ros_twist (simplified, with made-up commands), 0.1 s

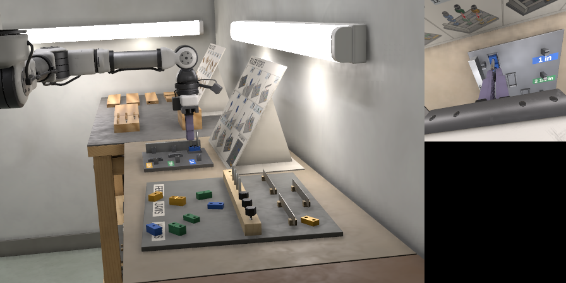R 667 384 62, 0 0 -100, 0 -100 0, 5. Base. Camera 511 -1314 404, 12 97 -21, 99 -14 -5

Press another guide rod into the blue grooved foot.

twist: {linear: {x: -0.001, y: 0.000, z: -0.038}, angular: {x: 0.00, y: 0.00, z: 0.00}}
gripper: {position: 0.000}
cmd_vel: {linear: {x: 0.000, y: 0.000}, angular: {z: 0.00}}
